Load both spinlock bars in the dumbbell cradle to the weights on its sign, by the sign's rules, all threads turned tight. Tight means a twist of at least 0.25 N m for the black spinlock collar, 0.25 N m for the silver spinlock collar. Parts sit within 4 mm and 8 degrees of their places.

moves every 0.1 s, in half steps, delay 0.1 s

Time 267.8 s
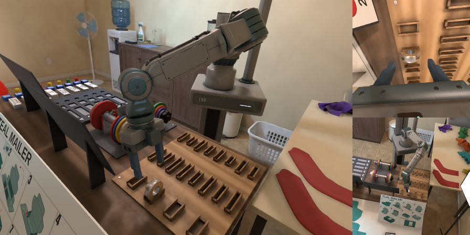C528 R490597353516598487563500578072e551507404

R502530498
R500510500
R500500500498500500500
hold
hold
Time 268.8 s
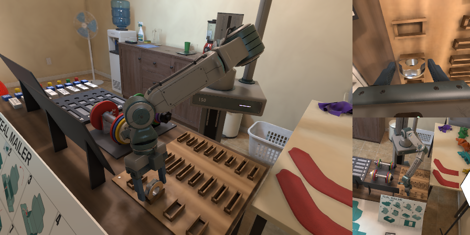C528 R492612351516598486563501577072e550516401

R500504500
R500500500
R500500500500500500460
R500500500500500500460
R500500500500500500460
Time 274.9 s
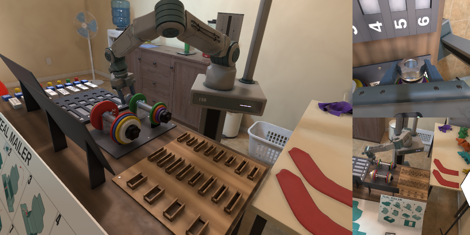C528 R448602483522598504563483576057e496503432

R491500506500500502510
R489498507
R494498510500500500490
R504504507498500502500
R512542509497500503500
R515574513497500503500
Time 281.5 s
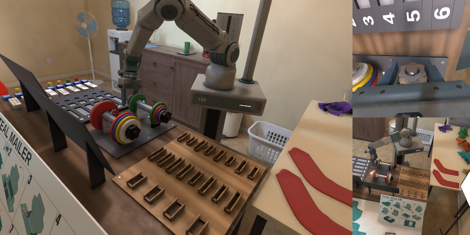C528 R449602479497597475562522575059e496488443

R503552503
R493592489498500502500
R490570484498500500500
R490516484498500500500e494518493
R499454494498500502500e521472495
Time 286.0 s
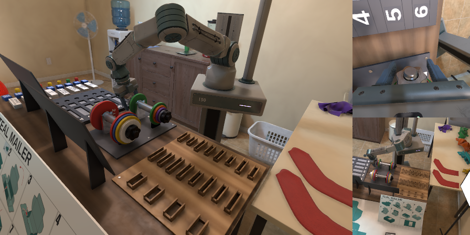C528 R453607481527596511562474574068e497507429

R491476498
R483448496
R473424492493500506500
R469414489486500511512e515438521
R467408489481500515500e518434525
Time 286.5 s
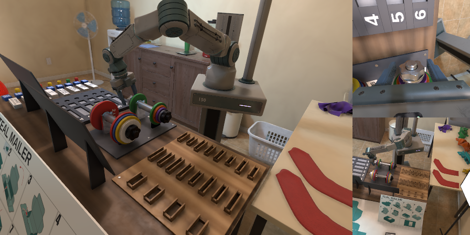C528 R449598480525596509562477575068e499501430

R466412487479500517500
R471430490481500517500
R480450492485500514500
R490474494492500508500
R498492498497500503500
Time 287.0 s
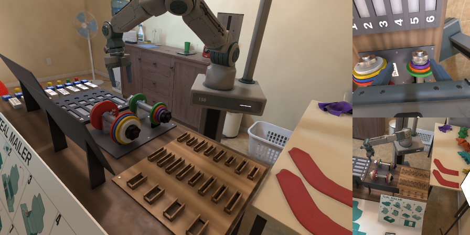C528 R441577477511599492564499577080e503485438

hold
hold
hold
hold
hold
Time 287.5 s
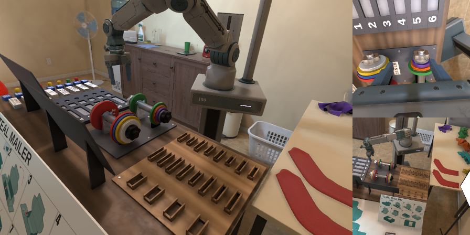C528 R441576477510599491564501577080e503484439

hold
hold
hold
hold
hold
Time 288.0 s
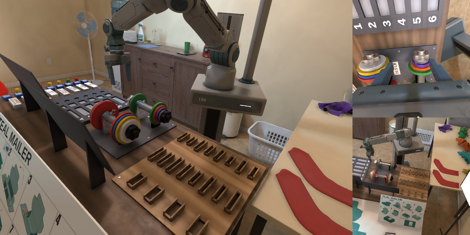C528 R441576477510599491564501577080e503484439

done
